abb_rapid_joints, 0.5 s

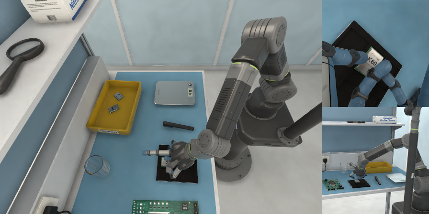R joints -2 31 52 104 110 -51 1, 500 331 916, 57 0 -82, 0 -100 -1, 38, tips 0 -27 132, 115 0 129, 0 27 132, 20 0 119. Camera 467 516 1582, 10 -56 -82, -99 -7 -7
MoveAbsJ [-2.3,30.8,52.3,104.3,109.7,-51.2,1.1], vmax, fine, tool0;
g_MoveTo 38.0;
Set_thumb [0.0,-27.0,132.5];
Set_index [114.9,0.0,128.8];
Set_middle [-0.2,27.0,132.3];
Set_ring [20.2,0.0,119.1];

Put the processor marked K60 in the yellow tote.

MoveAbsJ [-2.2,32.5,51.9,103.7,109.6,-50.5,0.3], vmax, fine, tool0;
Set_thumb [0.0,-27.1,132.4];
Set_index [114.7,0.0,128.6];
Set_middle [-0.2,27.1,132.3];
Set_ring [22.1,0.0,111.3];
